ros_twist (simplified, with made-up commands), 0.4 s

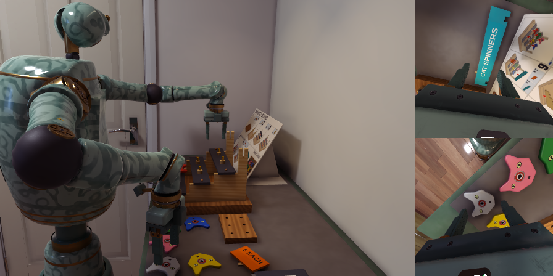R 278 -357 57, 0 0 -100, 56 83 0, 75. L 589 348 152, 0 0 -100, 100 -9 0, 63. Base. Camera 202 -1038 504, 24 94 -24, 97 -24 2

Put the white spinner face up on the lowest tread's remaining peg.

right_twist: {linear: {x: 0.002, y: 0.000, z: -0.043}, angular: {x: 0.00, y: 0.00, z: 0.00}}
right_gripper: {position: 0.067}
left_twist: {linear: {x: 0.000, y: 0.000, z: 0.000}, angular: {x: 0.00, y: 0.00, z: 0.00}}
left_gripper: {position: 0.063}
cmd_vel: {linear: {x: 0.000, y: 0.000}, angular: {z: 0.000}}
